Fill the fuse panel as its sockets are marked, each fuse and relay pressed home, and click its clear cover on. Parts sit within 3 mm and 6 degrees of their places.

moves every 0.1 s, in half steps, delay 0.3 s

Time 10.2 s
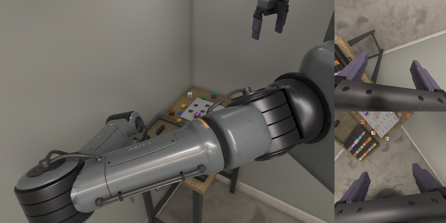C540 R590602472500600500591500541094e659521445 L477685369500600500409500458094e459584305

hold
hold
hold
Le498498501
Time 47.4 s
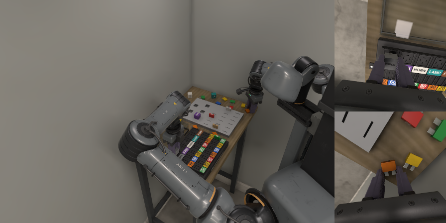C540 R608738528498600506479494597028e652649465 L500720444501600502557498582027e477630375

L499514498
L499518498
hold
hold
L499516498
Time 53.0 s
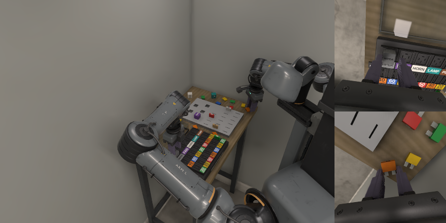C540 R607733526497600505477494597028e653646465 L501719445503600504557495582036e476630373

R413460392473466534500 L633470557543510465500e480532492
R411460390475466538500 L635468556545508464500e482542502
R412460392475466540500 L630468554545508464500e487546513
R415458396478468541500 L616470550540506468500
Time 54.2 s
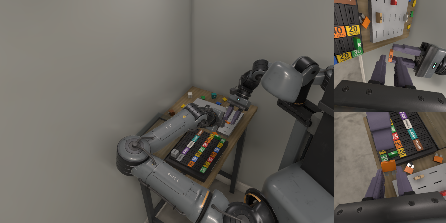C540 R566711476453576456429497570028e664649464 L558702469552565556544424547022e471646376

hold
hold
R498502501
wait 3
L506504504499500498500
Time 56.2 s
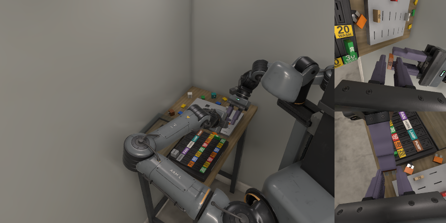C540 R565711476453576455429497570028e663649464 L563708473554564555543423547022e474650382

hold
hold
R500500500500500500511
hold
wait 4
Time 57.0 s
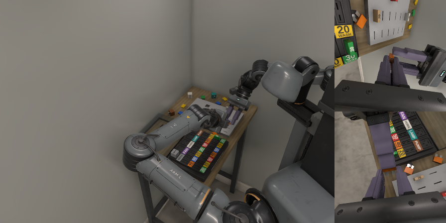C540 R565711476453576456429497570028e663649464 L563708473554564555543423547008e474650382

R501496502 L497498497
R506488506 L491492492
R515484518501502497500 L481486487494500502500e495480485
R527482535504508492500 L468484481488498508500e498466482
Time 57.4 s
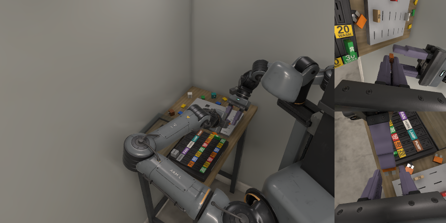C540 R565711476453576456429497570039e663649464 L563708473554564555543423547008e474650382

R537496559510520480461 L454496482475496519500e513452496
R547520585518536465500 L442516490458494533500e545438527
R557538608523550456500 L433530495447492543500e577432554
R566546622531560454500 L427534497440490549500e606432570
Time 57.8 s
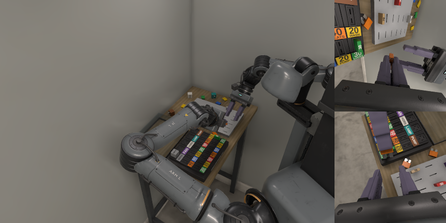C540 R570708482455579460432499574039e664646464 L558706470550570552546428553008e473646379

R568550627536564456500 L429532494444488548500e621446574
R568548629542566461500 L439530495454488545500e619470568
R567546625544566467500 L456530496466492532500e594492555
R564540618544562473500 L478532497483496518500
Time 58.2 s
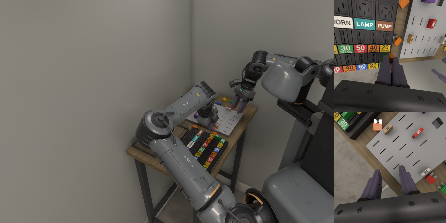C540 R583716506473596491466500594039e659641463 L543712469521596520558471576008e488633388

R550534595540550480500 L491530499494500508500
R531522561528532489500 L497522499
R517512532517518494500 L500512500
R507506515
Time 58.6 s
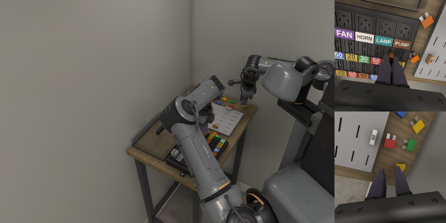C540 R597725532501596527509473596015e650643464 L535719468501600501557499582008e506630399

hold
hold
hold
hold
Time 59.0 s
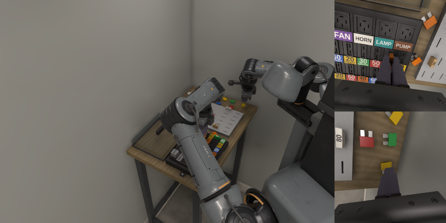C540 R601727538508593537519463591000e647646464 L535721468500600501557499582008e507631400

L500502500
L500504500
L500506500
L500508500
L500512500
L500514500
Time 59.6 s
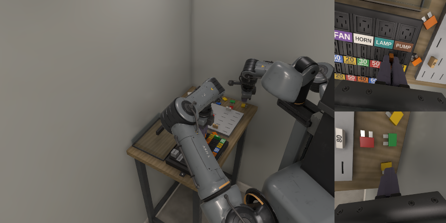C540 R601727538508593537519462591000e647646464 L535721468500600501557499582008e507631400

L502512499
L502510499
L502508499
hold
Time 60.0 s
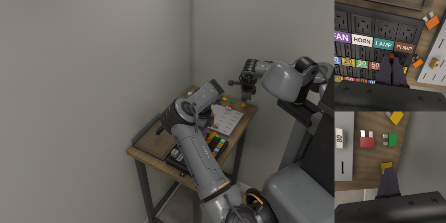C540 R601727538508593537519462591000e647646464 L535723468500600501557499582008e506633401

hold
R501504502 L502512499
R501508504 L502518499
R502518506 L502524499
R503528509 L502528499
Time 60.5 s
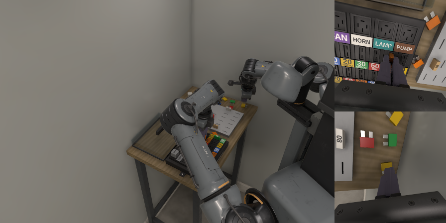C540 R600727538508593537519462591000e647646464 L535724468500600501557500582008e506633401

R504534511 L502526499
R506532511 L502524499499500498500
R505522509 L502520499
R504512505 L502512499
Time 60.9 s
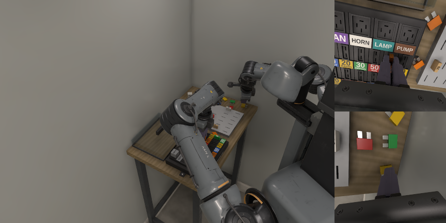C540 R601732540508593537519463591000e646648465 L535725468500600501557500582008e506634401

R503504501 L502504499
R501504497 L502498499
R497504491
R492504484
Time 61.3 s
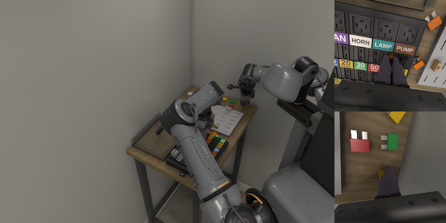C540 R601736542508593537519462591000e645651466 L535725468500600500557500582008e506634401

R487504479
R485504475
R486504477
R489502480
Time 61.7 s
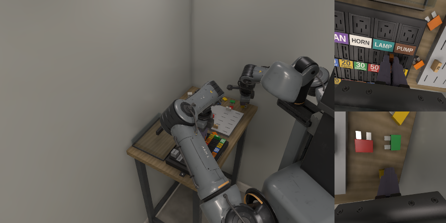C540 R600736541508593537519462591000e645651466 L535725468500600500557500582008e506634401

R494500487
R497492491
R499476490
R497462486
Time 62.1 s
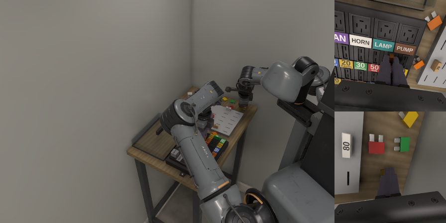C540 R597736536508593537519462591000e645650465 L535725468500600500557500582008e506634401

R497462486
R498470488
R498484494
R499496498
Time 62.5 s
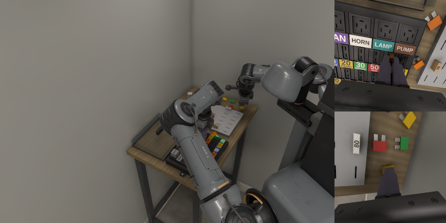C540 R596730533508593537519462591000e647647465 L535725468500600500557500582008e506634401

hold
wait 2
L500500500500500500500
hold
hold
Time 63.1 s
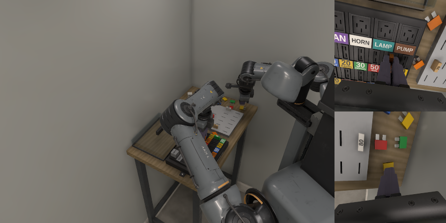C540 R596727532508593537519462591000e647645464 L535725468500600500557500582008e506634401

hold
L500500500500500500511
hold
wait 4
R502500499498500501540 L500496500
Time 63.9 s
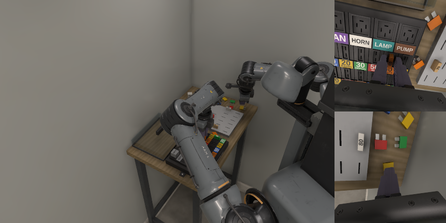C540 R596727532508593537519462591000e647645464 L535725468500600500557500582019e506634401

R504500501493502504500 L502486499
R509502501483508506500 L506474504501502497500
R514504504471514508500 L513460513503506491500
R516506503465516509500 L530454526510514480503
R518506503465516508500 L556456549523526463500
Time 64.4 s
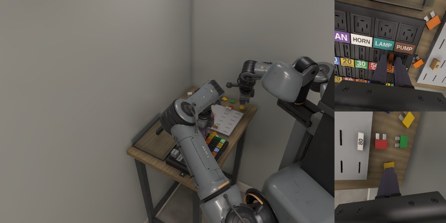C540 R597727532507594534520465591000e648645464 L535724468500600500557500582019e506633401

R513504500473514507500 L579462567534536449500
R503500501487508504500e458510493 L591460577542540444500
L594456579549540444500
R503498501 L585458573548534448500
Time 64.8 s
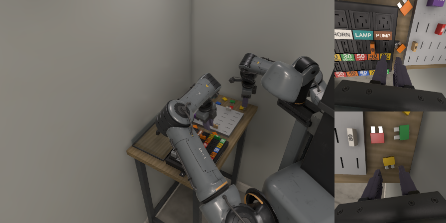C540 R601729533504599510532490594038e638650464 L542715474517598509564482574019e502632399

L568464560543526458500
L542478537529514473500
L518490517515506487500
L506496506
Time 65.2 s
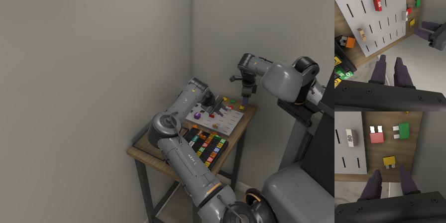C540 R601729533502600504535496593040e632652464 L562706490558577527565436541022e494645399

hold
hold
hold
hold
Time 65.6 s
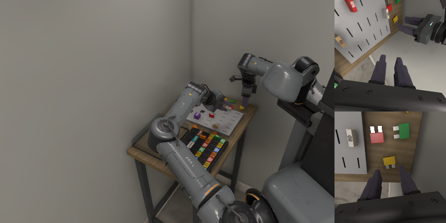C540 R601729533502600504535496593040e632652464 L567702495569565532559424527022e492651399

R500504500
R500510500500502500500
R502522499
R502532499500502500500
R500536500
R499532503
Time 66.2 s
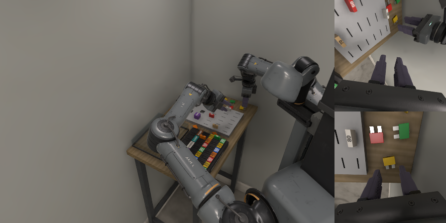C540 R601730533502600504536496593040e632652464 L567702495569564532559424527022e492651399

R499524503
R500514500
hold
hold
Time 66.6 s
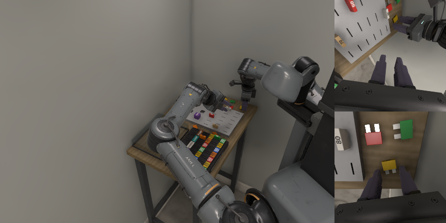C540 R601737533502600504537496593040e633656464 L567702495569564532559424527022e492651399

hold
R500500500500500500484
hold
hold
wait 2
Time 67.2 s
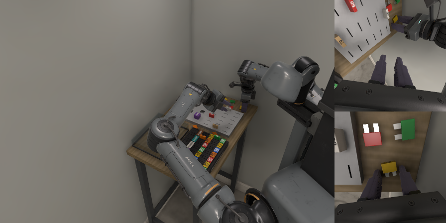C540 R601739533502600504537496593040e633657465 L567702495569564532559424527022e492651399

hold
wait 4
R500490500
R497478499498500501500
R492462490496492506500
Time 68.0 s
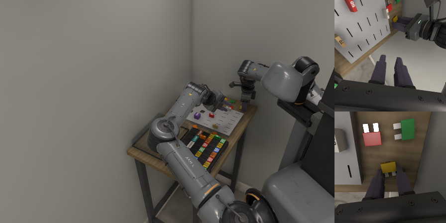C540 R601739533502600504537496593028e633657465 L567702495569564532559424527022e492651399

R482452477494482515500
R464450449491466530500
R444448422487448544500
R431442405489438556500
